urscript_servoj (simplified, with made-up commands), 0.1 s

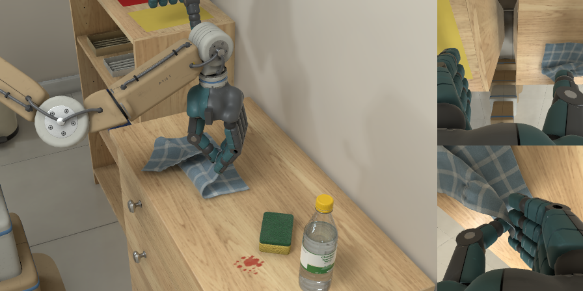R joints 36 39 77 36 -110 36, 584 -456 110, 5 -3 -100, 82 -57 6, 0, tips 0 -11 181, 43 8 184, 14 8 184, -14 8 184, -43 8 184. L joints 92 -6 26 17 -108 121, 657 -69 289, 1 0 -100, 0 -100 0, 156, tips 0 97 180, 43 -93 183, 14 -93 183, -14 -93 183, -43 -93 183. Torso joints 585. Camera 91 -1513 940, 35 74 -57, 91 -42 0
right: servoj([0.6301, 0.6745, 1.3390, 0.6201, -1.9241, 0.6345])
right: rq_move(255)
right: set_thumb([0.000, -0.011, 0.181])
right: set_index([0.043, 0.008, 0.184])
right: set_middle([0.014, 0.008, 0.184])
right: set_ring([-0.014, 0.008, 0.184])
right: set_little([-0.043, 0.008, 0.184])
left: servoj([1.5975, -0.1110, 0.4456, 0.2965, -1.8844, 2.1041])
left: rq_move(0)
left: set_thumb([0.000, 0.097, 0.180])
left: set_index([0.043, -0.093, 0.183])
left: set_middle([0.014, -0.093, 0.183])
left: set_ring([-0.014, -0.093, 0.183])
left: set_little([-0.043, -0.093, 0.183])
set_torso([0.585])

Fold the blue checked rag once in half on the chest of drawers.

right: servoj([0.6891, 0.6523, 1.1828, 0.5787, -1.8704, 0.6436])
right: rq_move(254)
right: set_thumb([0.000, 0.016, 0.165])
right: set_index([0.043, -0.004, 0.178])
right: set_middle([0.014, -0.004, 0.178])
right: set_ring([-0.014, -0.004, 0.178])
right: set_little([-0.043, -0.004, 0.178])
left: servoj([1.5977, -0.1107, 0.4446, 0.2968, -1.8840, 2.1038])
